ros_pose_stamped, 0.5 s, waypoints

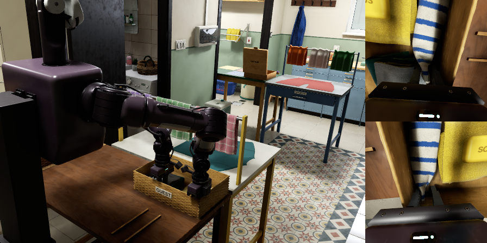R 489 -255 37, 0 0 -100, 100 -1 0, 26. L 493 -49 41, 0 0 -100, -100 0 0, 26. Base. Camera -487 -890 839, 75 56 -34, 61 -79 3
right_pose: {position: {x: 0.4886, y: -0.2545, z: 0.0370}, orientation: {x: -0.709, y: -0.705, z: -0.001, w: 0.001}}
right_gripper: {position: 0.0257}
left_pose: {position: {x: 0.4933, y: -0.0486, z: 0.0411}, orientation: {x: 0.706, y: -0.708, z: 0.000, w: 0.001}}
left_gripper: {position: 0.0255}
base: {forward: 0.0000, left: 0.0000, turn_left: 0.000}

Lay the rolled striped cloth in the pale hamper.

right_pose: {position: {x: 0.4886, y: -0.2541, z: 0.0488}, orientation: {x: -0.710, y: -0.705, z: -0.002, w: 0.000}}
left_pose: {position: {x: 0.4935, y: -0.0470, z: 0.0532}, orientation: {x: 0.706, y: -0.708, z: 0.001, w: 0.001}}
base: {forward: -0.0001, left: 0.0000, turn_left: 0.000}
